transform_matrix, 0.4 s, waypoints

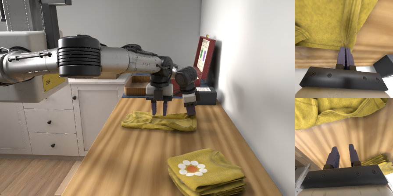R 560 -156 112, 0 0 -100, 99 -12 0, 29. L 701 22 43, 18 12 -98, 3 99 13, 2. Base. Camera 575 -971 427, -7 95 -31, 100 7 -1
right matrix: 0.118 0.993 -0.001 0.560 0.993 -0.118 -0.004 -0.156 -0.004 -0.001 -1.000 0.112; gripper: 0.029
left matrix: -0.983 0.032 0.181 0.701 0.054 0.991 0.122 0.022 -0.175 0.130 -0.976 0.043; gripper: 0.002
base: 0.000 0.000 0.000

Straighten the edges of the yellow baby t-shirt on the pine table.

right matrix: 0.118 0.993 -0.001 0.560 0.993 -0.118 -0.003 -0.156 -0.003 -0.001 -1.000 0.112
left matrix: -0.975 0.070 0.209 0.701 0.101 0.985 0.141 0.012 -0.196 0.159 -0.968 0.032; gripper: 0.000
